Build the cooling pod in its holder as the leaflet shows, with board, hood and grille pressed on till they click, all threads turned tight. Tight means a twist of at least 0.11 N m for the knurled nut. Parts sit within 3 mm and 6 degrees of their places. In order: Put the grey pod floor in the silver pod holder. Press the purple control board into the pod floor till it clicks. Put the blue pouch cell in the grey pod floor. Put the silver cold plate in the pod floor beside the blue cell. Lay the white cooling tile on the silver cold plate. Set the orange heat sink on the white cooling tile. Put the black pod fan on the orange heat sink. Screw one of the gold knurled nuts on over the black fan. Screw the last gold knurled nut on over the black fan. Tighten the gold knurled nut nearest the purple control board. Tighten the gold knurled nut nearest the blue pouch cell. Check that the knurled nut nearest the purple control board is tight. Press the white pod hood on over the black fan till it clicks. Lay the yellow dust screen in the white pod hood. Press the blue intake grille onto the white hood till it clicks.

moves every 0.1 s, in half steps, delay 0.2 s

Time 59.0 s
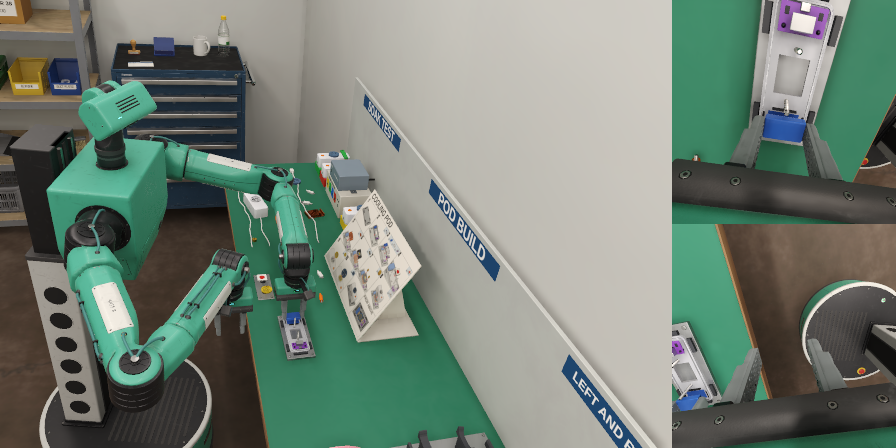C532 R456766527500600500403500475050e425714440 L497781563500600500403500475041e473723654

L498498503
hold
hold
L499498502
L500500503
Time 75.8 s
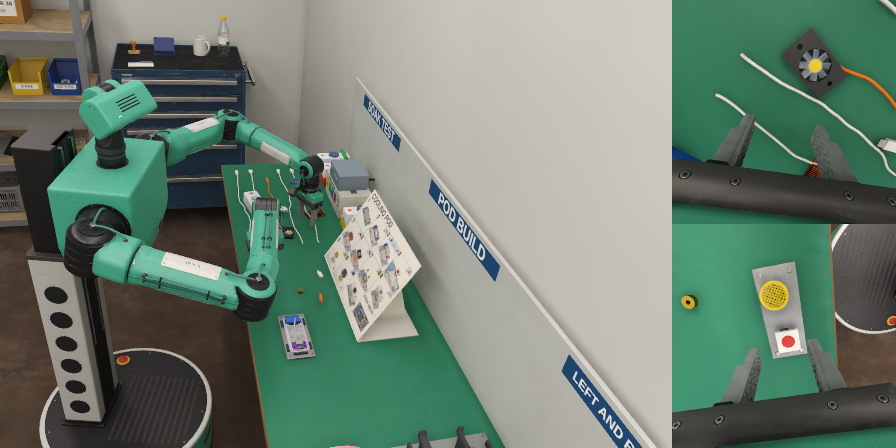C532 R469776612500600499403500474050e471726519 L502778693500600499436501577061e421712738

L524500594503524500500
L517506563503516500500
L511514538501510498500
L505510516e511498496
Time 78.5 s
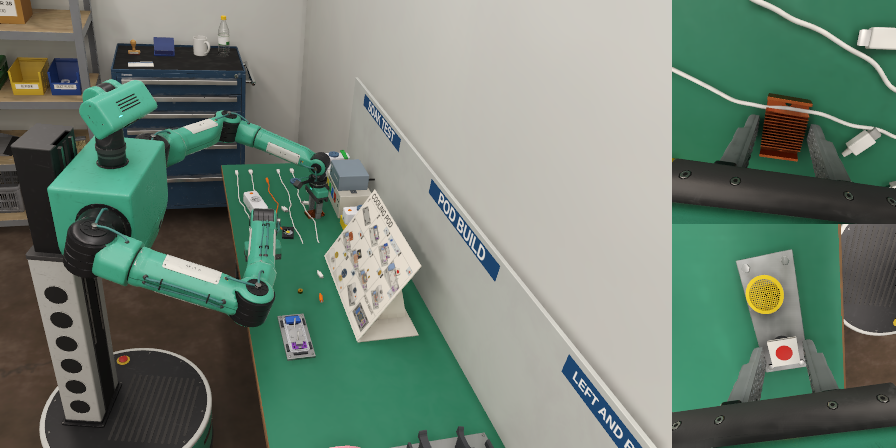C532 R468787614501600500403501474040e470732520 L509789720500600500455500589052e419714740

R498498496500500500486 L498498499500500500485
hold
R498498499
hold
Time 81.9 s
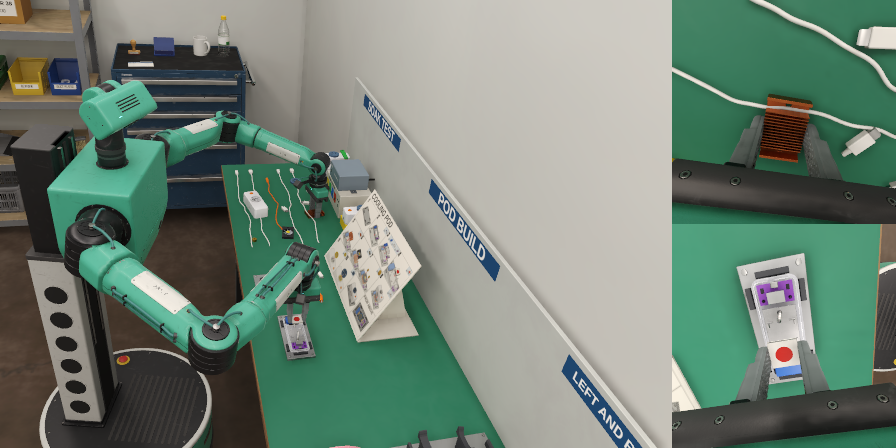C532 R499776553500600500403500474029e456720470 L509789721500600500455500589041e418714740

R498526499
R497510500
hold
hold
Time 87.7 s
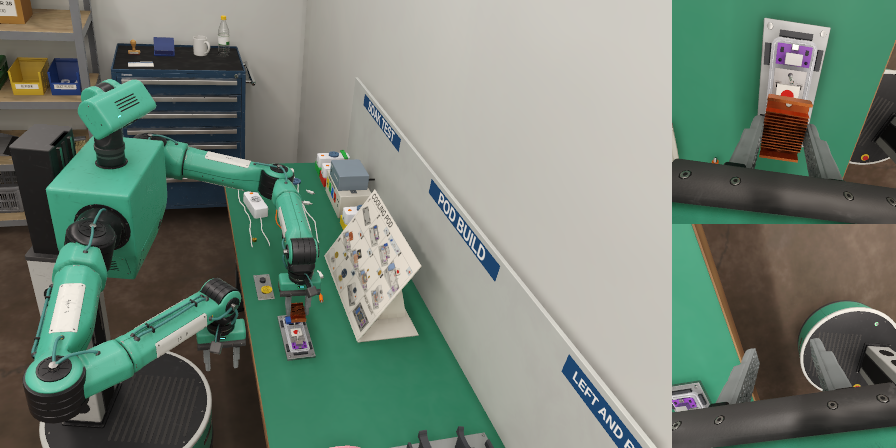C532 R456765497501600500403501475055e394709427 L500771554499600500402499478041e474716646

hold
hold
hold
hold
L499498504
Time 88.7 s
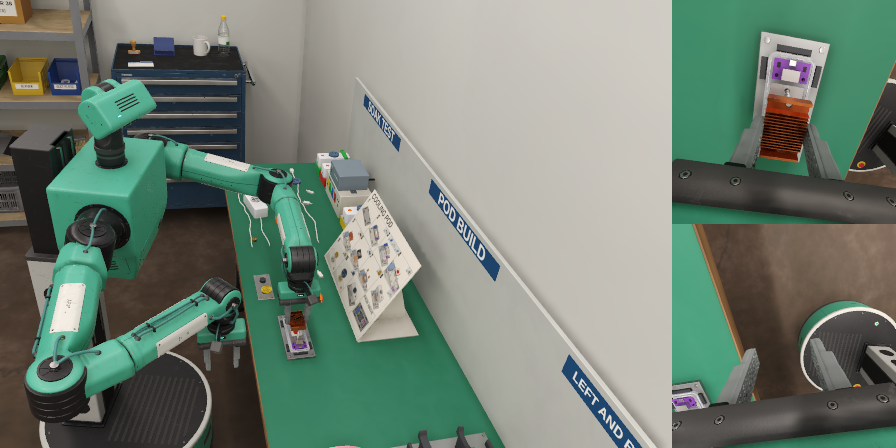C532 R456765498501600500403501475055e395709427 L500775551500600500403500476041e473718642

L499498502
L499500502
L499502502
L499504502
L497506500
L497508500
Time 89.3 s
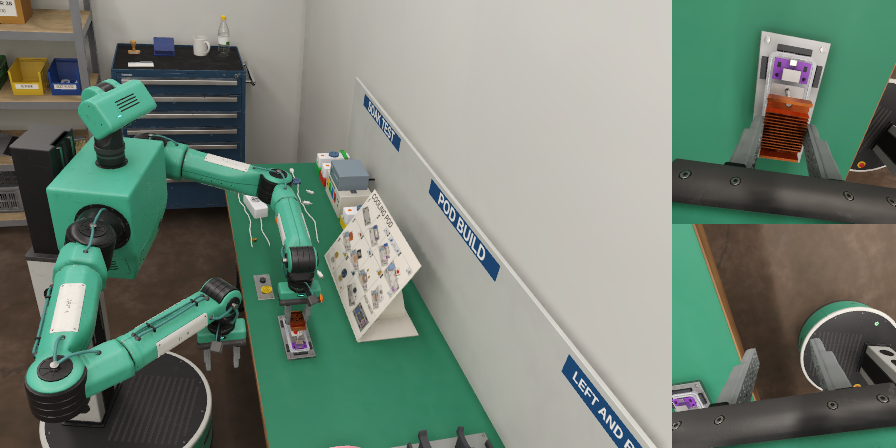C532 R456765498501600500403501475055e395709427 L500775551500600500403500476041e473718642

L499508502
L498508503
L498508503
L498508503
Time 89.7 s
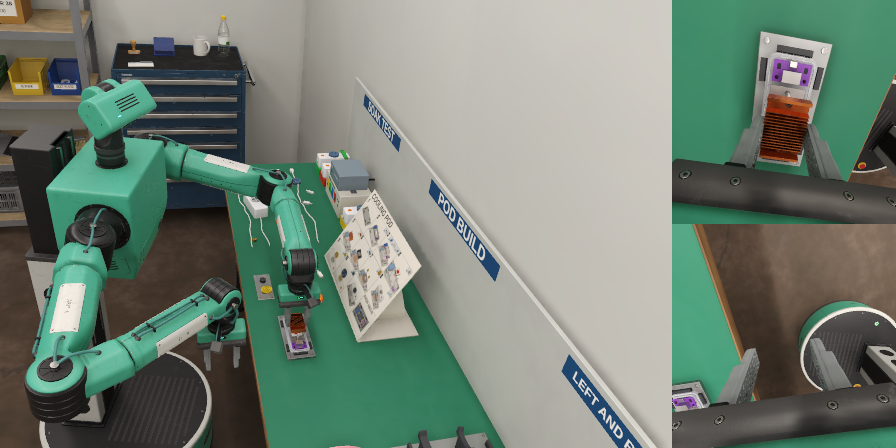C532 R456765498501600500403501475055e395709427 L500777551500600500403500476041e473719641

L499508502
L497510500
L497510500
L499508502
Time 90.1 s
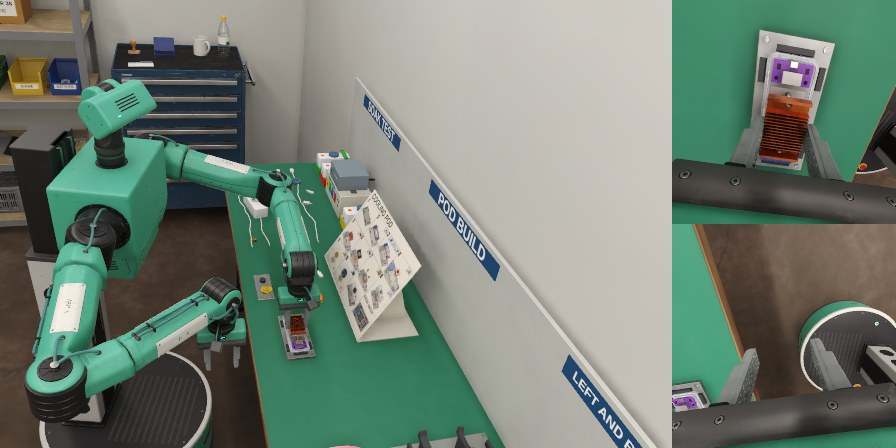C532 R456765498501600500403501475055e395709427 L500779551500600500403500476041e473720642

L499508502
L498508503
L498508503
L499506502
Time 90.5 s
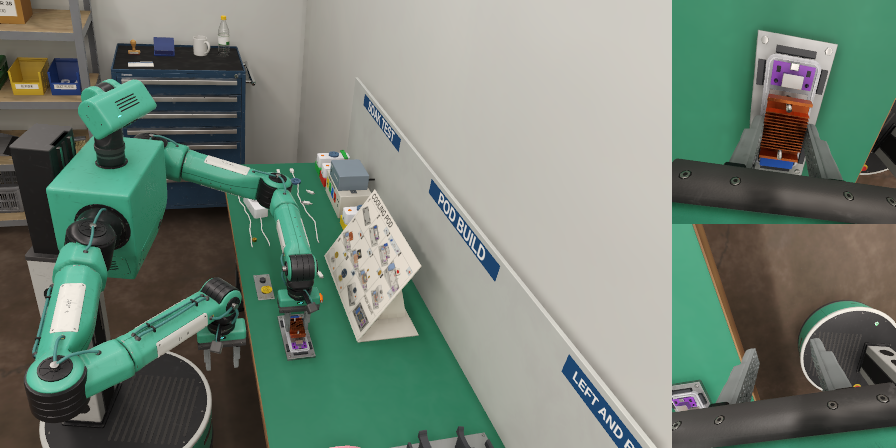C532 R456765498501600500403501475055e395709427 L500782551500600500403500476041e473721641

L497506500
L497506500
L498506503
L498506503
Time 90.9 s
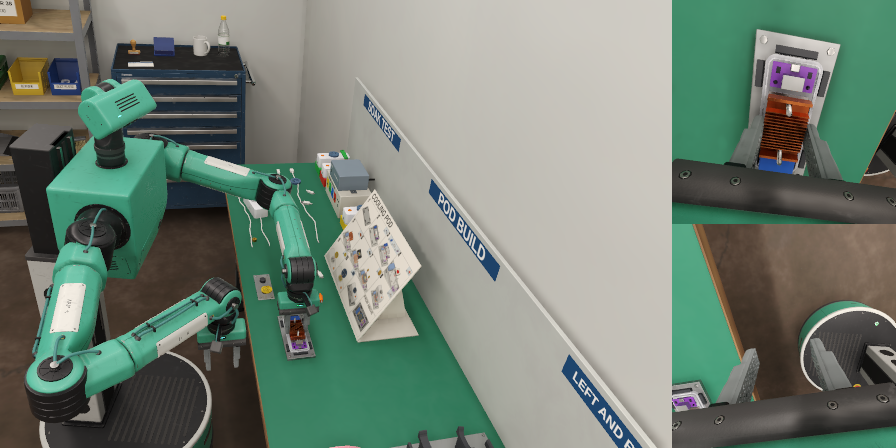C532 R456765498501600500403501475055e395709427 L500784551500600500403500476041e472722641

L498506503
hold
hold
L499498502500500500500
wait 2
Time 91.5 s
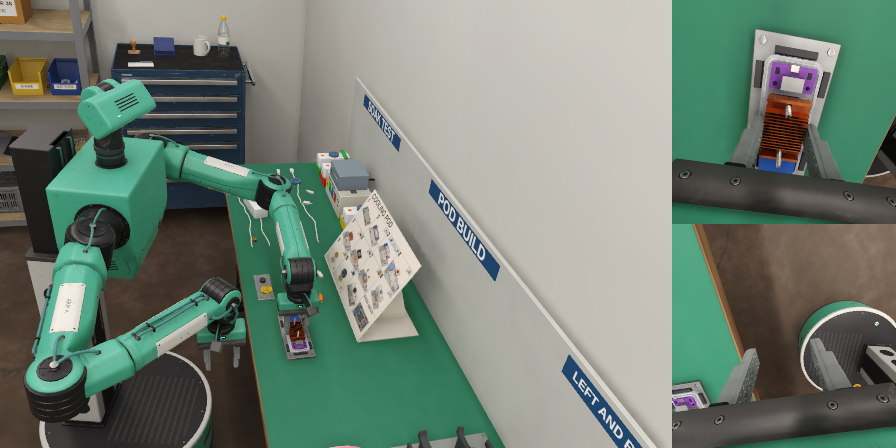C532 R456765498501600500403501475055e395709427 L500784551500600499403500476041e472723641

hold
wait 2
L499500502500500500514
hold
hold
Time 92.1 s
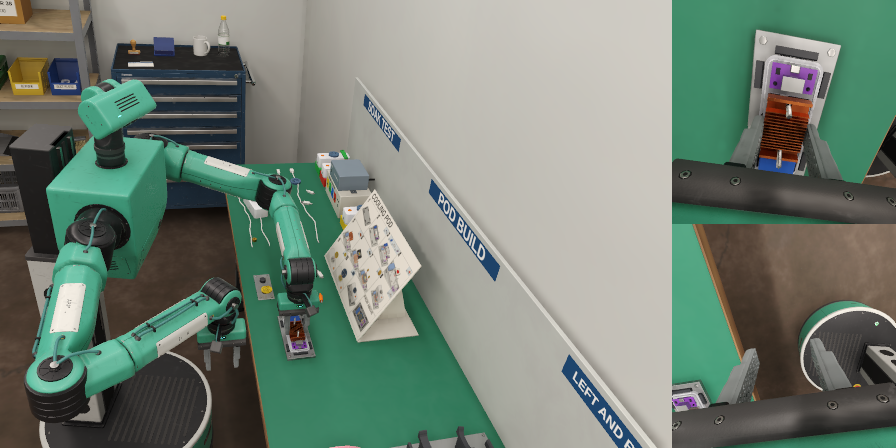C532 R456765498501600500403501475055e395709427 L500784551500600499403500476041e472723641

hold
L498488503
L498466503
L494452511500494500500
L487462528500482500500
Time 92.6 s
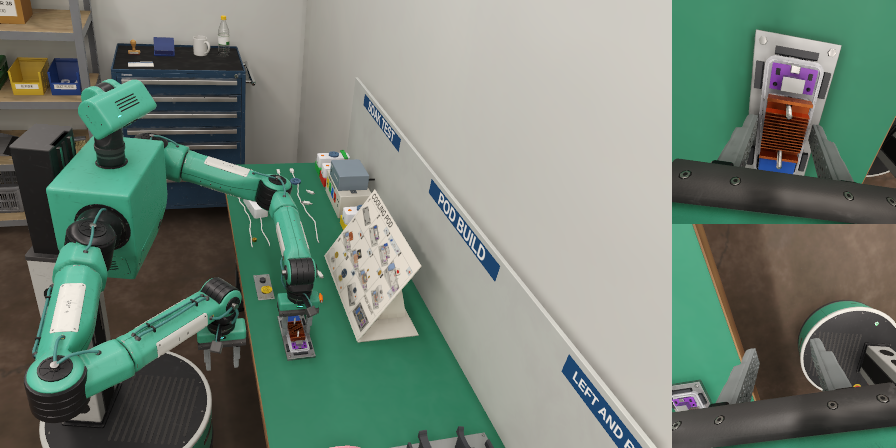C532 R456765498501600500403501475055e395709427 L500784551500600499403500476055e472722641

L476480552500466500500
L465492582500446500500
L457496606500430500500
L452498622500418500500
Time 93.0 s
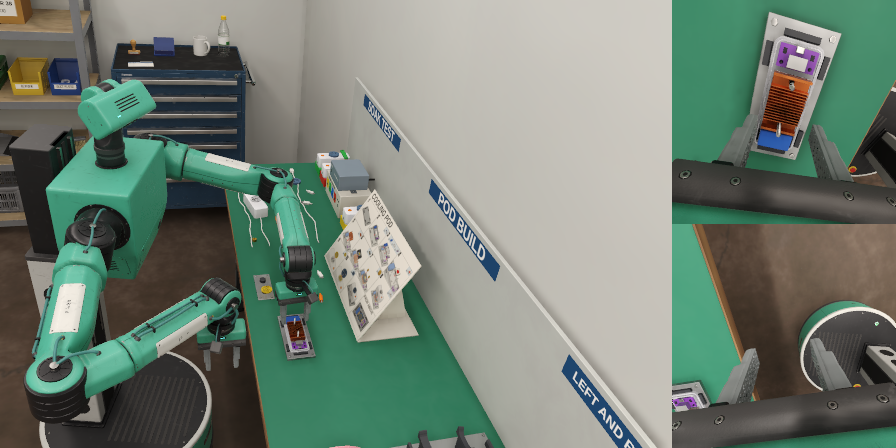C532 R456765498501600500403501475055e395709427 L497777556500600500407500464055e473719648

L454500631499412502500
L458500634499412502500
L464500641500410500503
L469500640502410501500
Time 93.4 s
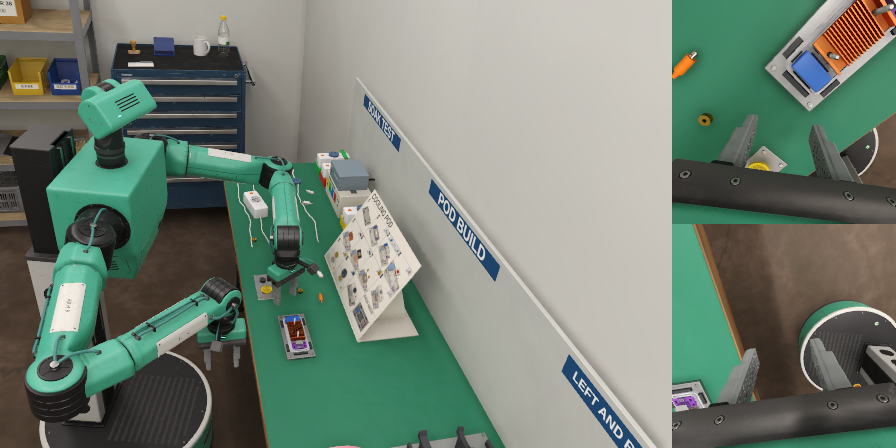C532 R456765498501600500403501475055e395709427 L489777580501600499441500419055e470722673

L476502637500412503500
L481502641500410503500
L485500642500410500500
L489500640502410501500
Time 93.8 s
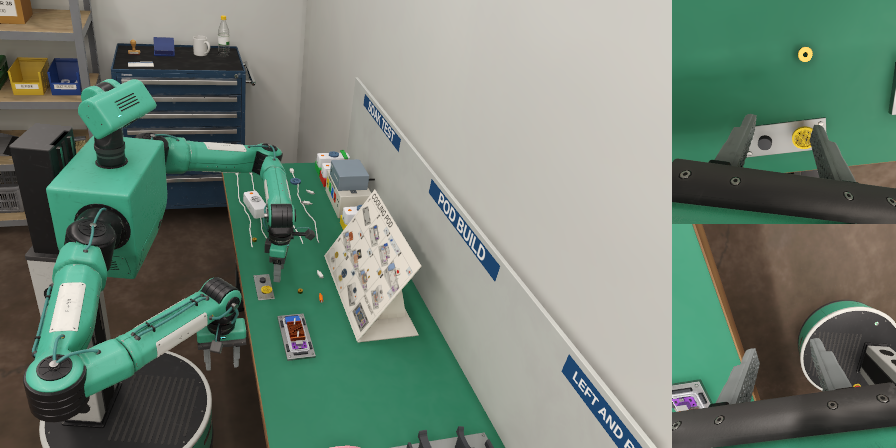C532 R456765498501600500403501475055e395709427 L482777609500600499502499400058e458724701

L496500640502410501503
L500500638502412501500e406480587
L505500639500412500500e408472575
L509500640500412500500
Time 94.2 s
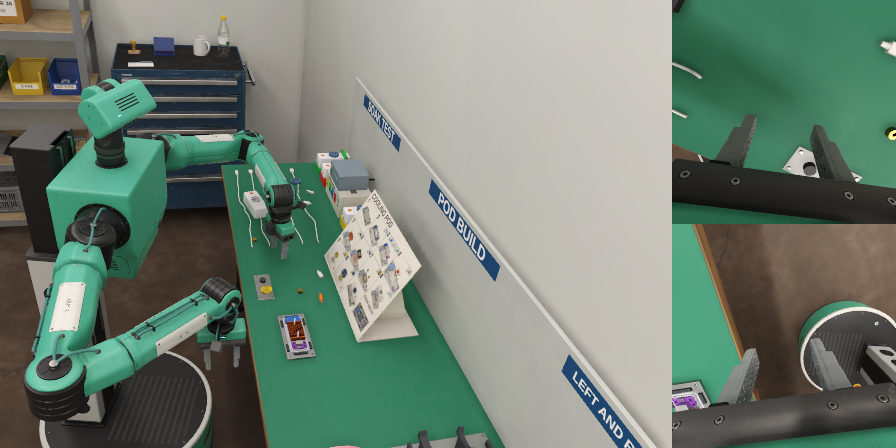C532 R456765498501600500403501475055e395709427 L481777639500600499563499423061e439723724

L512500632500416500500
L514498616502426501500
L514502591502440501500
L510508560500460500500
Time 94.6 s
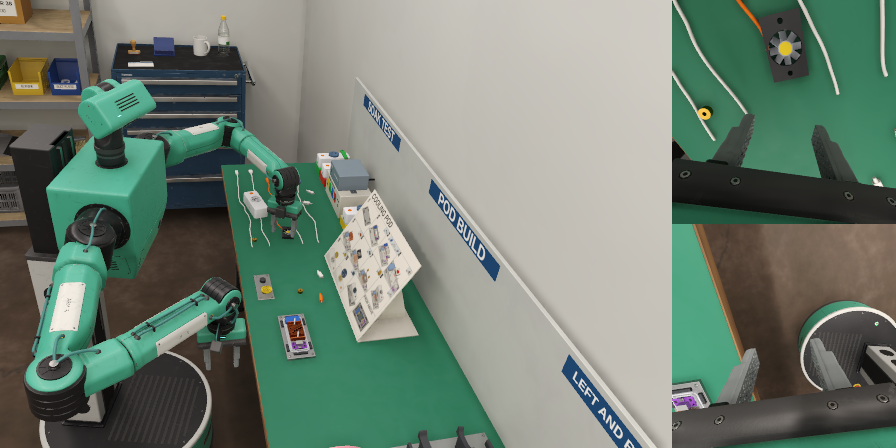C532 R456765498501600500403501475055e395709427 L483778668501600499597499476061e419718739

L505512534500478500500
L502506514
hold
L498498499501500498500
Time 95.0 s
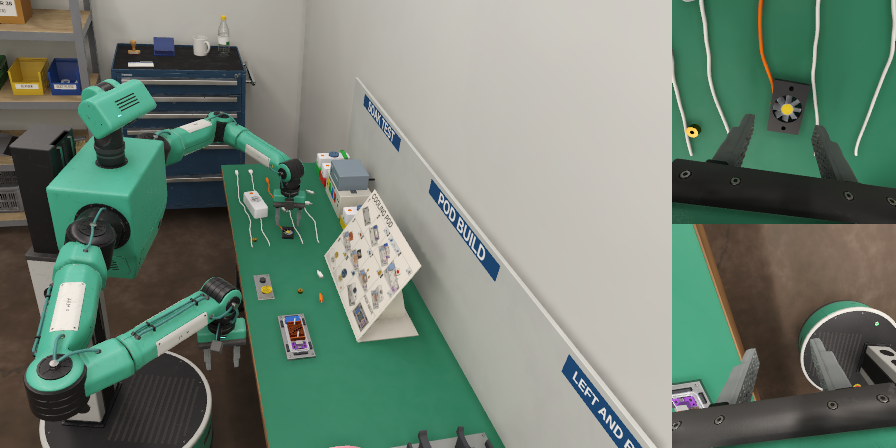C532 R456765498501600500403501475055e395709427 L485779683500600499600500508061e412717742

hold
hold
hold
hold
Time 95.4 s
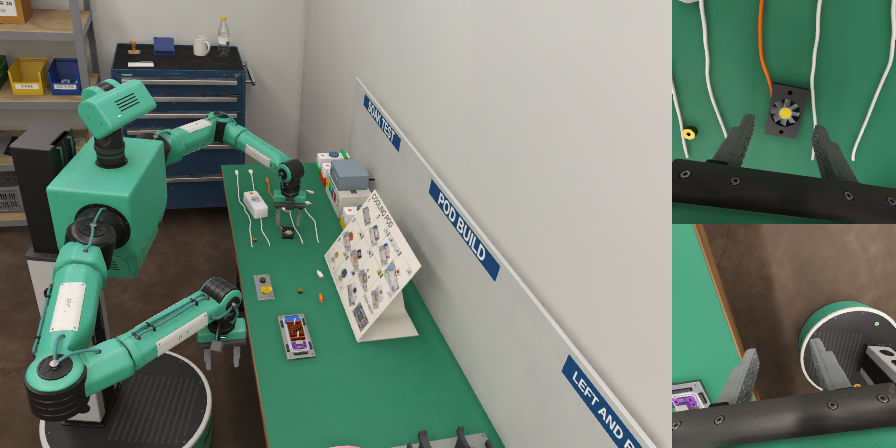C532 R456765498501600500403501475055e395709427 L485780683500600499600500510061e412717742

hold
L498498499
hold
L498498499
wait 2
Re503512500 L502504491500502500500e512516494
L502510484500504500496
L502520487
L501526496500502500497
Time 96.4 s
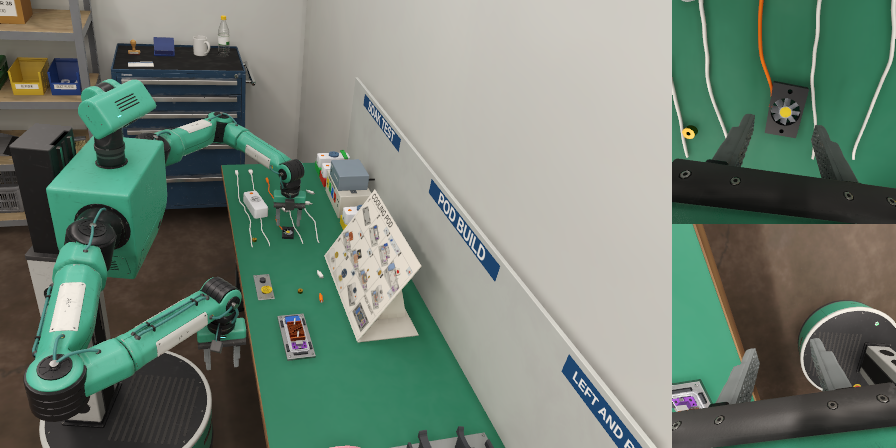C532 R456765498501600499403501475055e395709427 L485780682500600499600500509061e413718742

L497534500
L497532500
L497524500
L498514499
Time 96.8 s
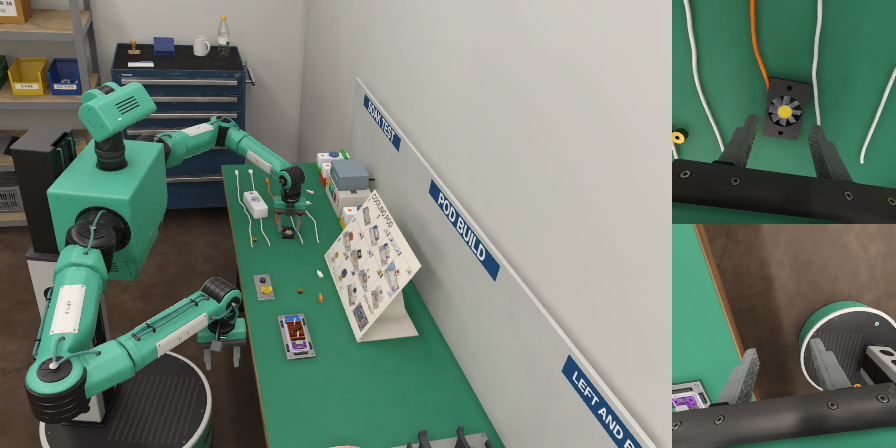C532 R456765498501600499403501475055e395710427 L486785681500600499600500507054e414720741

hold
L497500500500500500497
L499498502500500500483
hold
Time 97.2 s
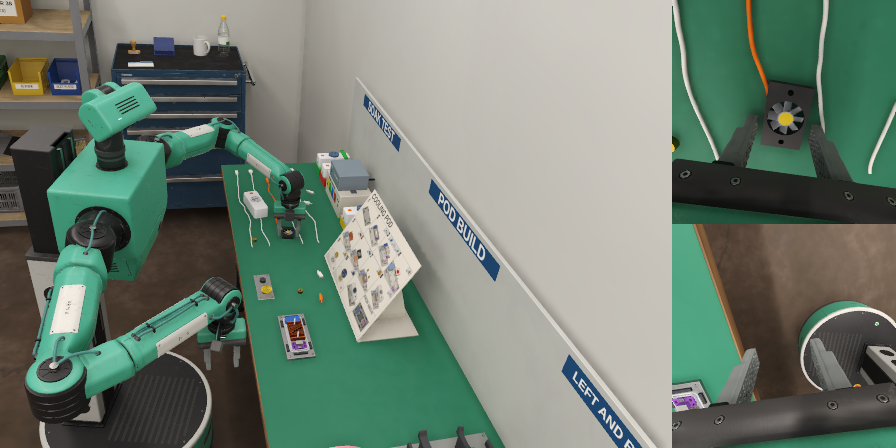C532 R456765498501600499403501475055e395710427 L486789681500600499600500507054e414722741

hold
hold
L498488499500500500495
L498474496500502500500
L499450482500512500500
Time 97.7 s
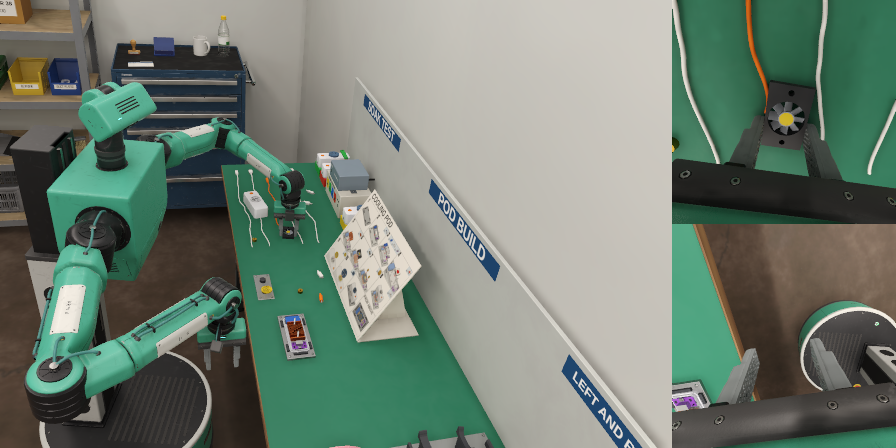C532 R456765498501600500403501475055e395710427 L486789681500600499600500507041e414722741

L503430462500526500500
L506426432500544500500
L509434406500562500500e571492463
L512456386500578500500e587498448
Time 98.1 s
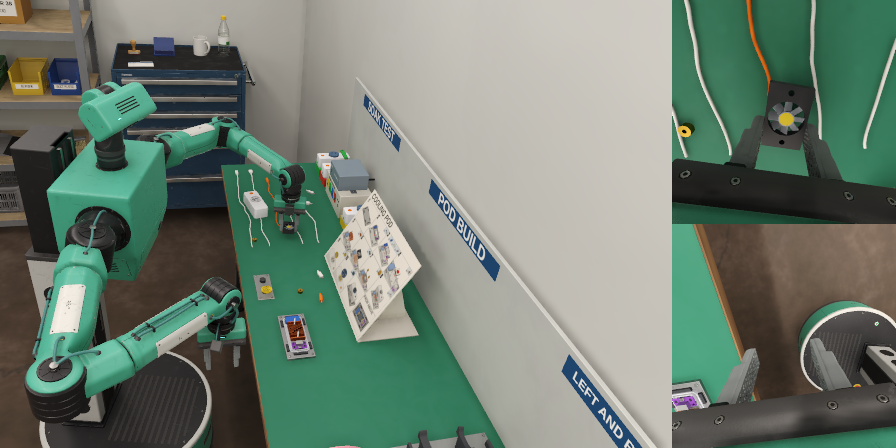C532 R456765498501600499403501475055e395710427 L486780677500600499600500498041e416720740

L512476376500586500500e594506436
L512492368500588500500e597510425
L512496368498590499500
L511498370498588499500
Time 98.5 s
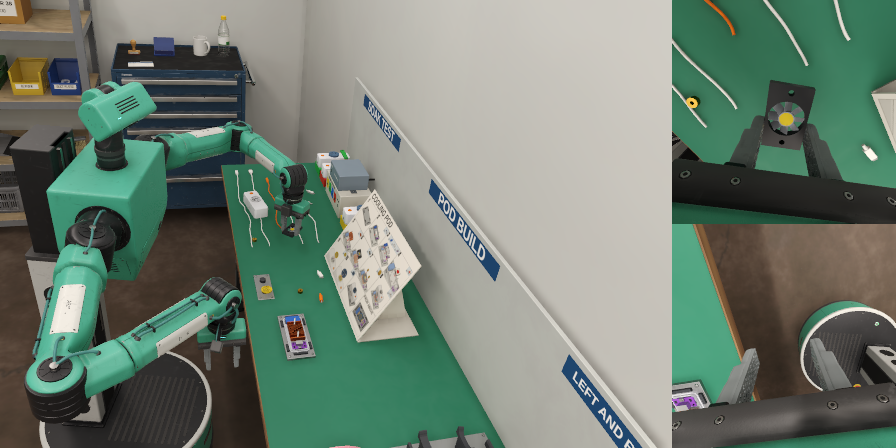C532 R456765498501600499403501475055e395710427 L489770654500600500585500447041e433720730

L512498368498590499500
L513498367498590499500
L514498370498590499500
L512498368500590500500
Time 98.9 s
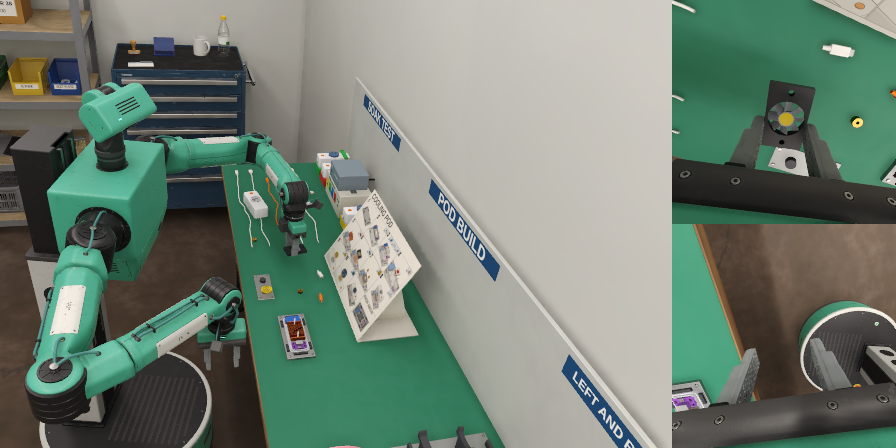C532 R456765498501600499403501475055e395710427 L491770626500600500535500406041e452721711

L512496368500590500500
L512496368498590499500
L512498371498588499500
L513498374498588499500
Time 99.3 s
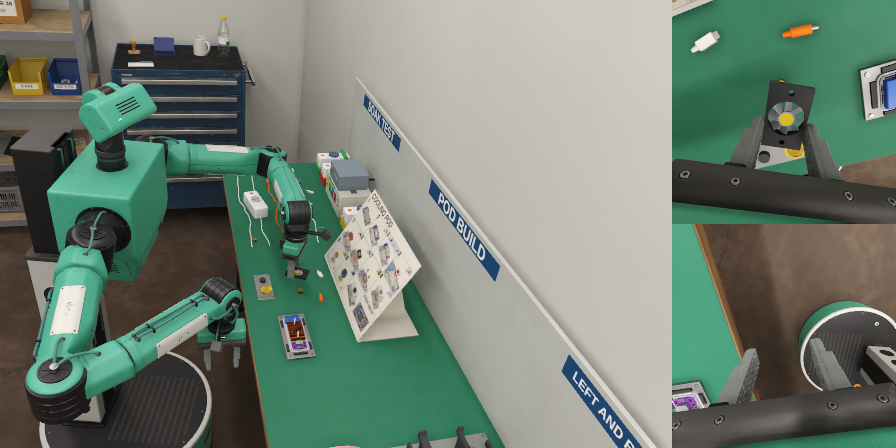C532 R456765498501600499403501475055e395710427 L494770597499600500469500405041e466721687

L513498377498586499500
L512502388498578499500
L510506407498566499500
L506518439498544499500
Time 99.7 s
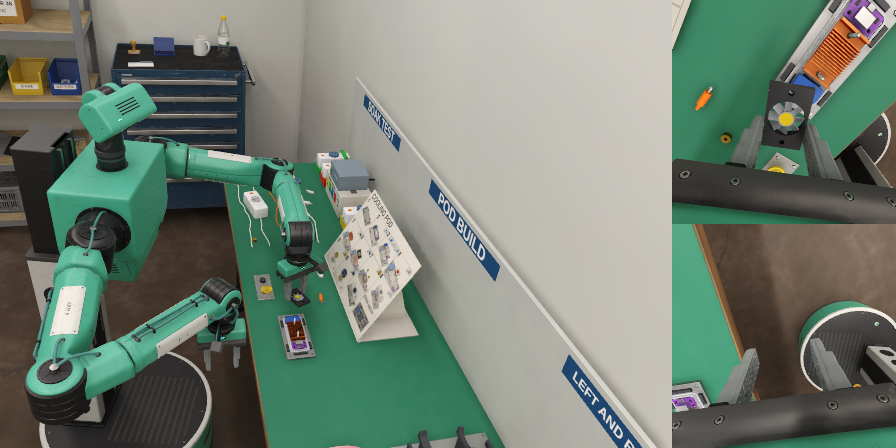C532 R456765498501600500403501475055e395710427 L497770570499600500418500442041e473719661

L502526464498526499500
L501520486498512499500
hold
L499498502
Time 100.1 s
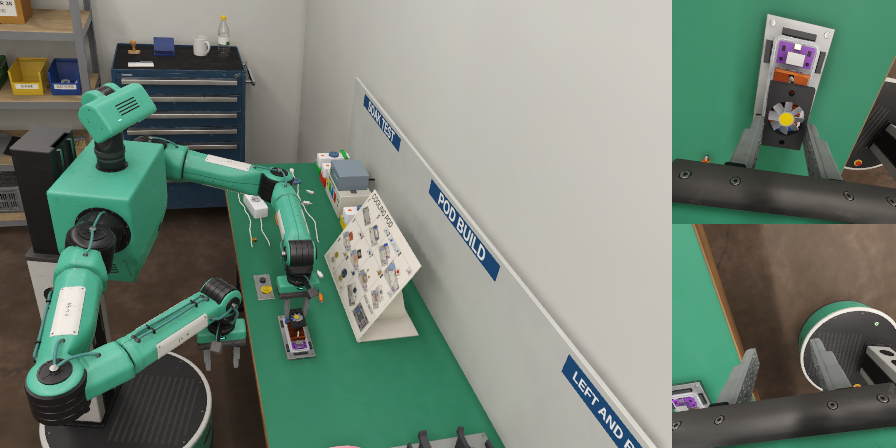C532 R456765498501600500403501475055e395710427 L499773555500600500403500475041e473719645

hold
hold
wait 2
L496498505
hold
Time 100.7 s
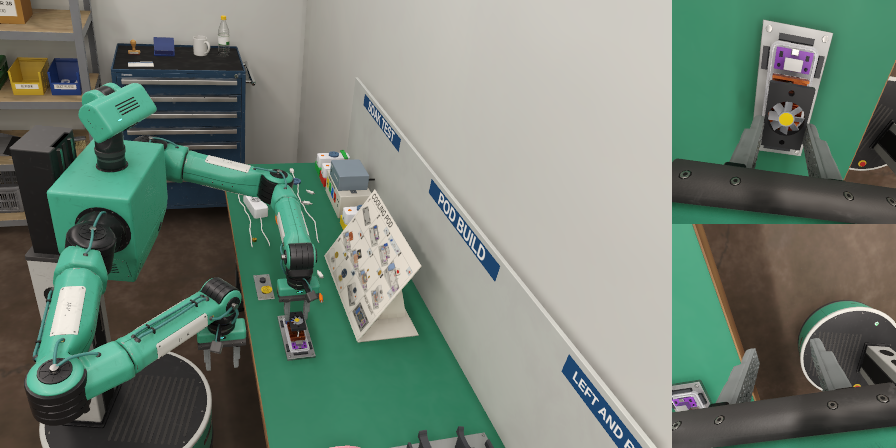C532 R456765498501600500403501475055e395710427 L499774554500600500403500476041e473720645

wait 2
L499498502
L500500503500502500500
L500502503
L499504502
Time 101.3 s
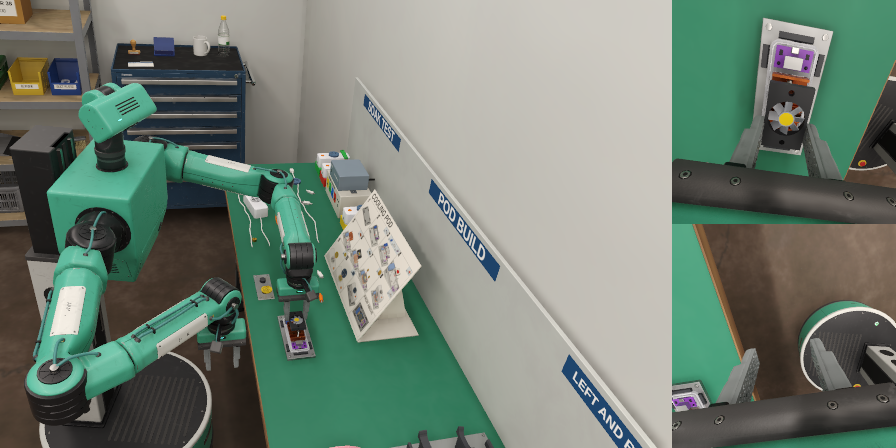C532 R456765498501600500403501475055e395710427 L499774554500600500403500476041e473720645

L499506502
L499508502
L496508502
L496508502
